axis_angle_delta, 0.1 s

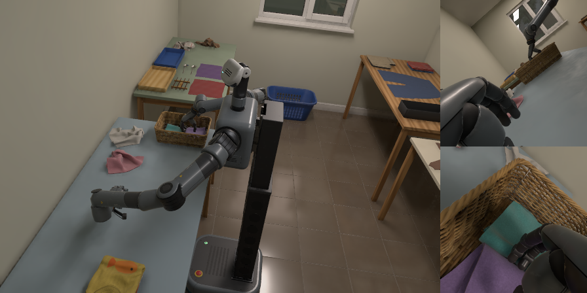R 361 -479 862, -21 -1 -98, 98 2 -21, 49, tips 17 14 123, 27 80 125, 6 80 124, -16 81 121. L 524 239 878, 2 -54 -84, -3 84 -54, 40, tips 17 -19 124, 26 -75 124, 6 -75 125, -15 -75 121. Base. Camera -18 1423 2098, 7 -82 -57, -98 -15 9

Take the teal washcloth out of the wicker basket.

right position: 1.2 0.0 -0.3; rotation: 0.04 -1.00 0.08 0.1; gripper: 5.0; thumb: 0.0 0.0 0.0; index: 0.0 0.0 0.0; middle: 0.0 0.0 0.0; ring: 0.0 0.0 0.0
left position: 0.0 0.0 0.0; gripper: 4.0; thumb: 0.0 0.0 0.0; index: 0.0 0.0 0.0; middle: 0.0 0.1 0.0; ring: 0.0 0.1 0.0
base: 0.0 0.0 0.0
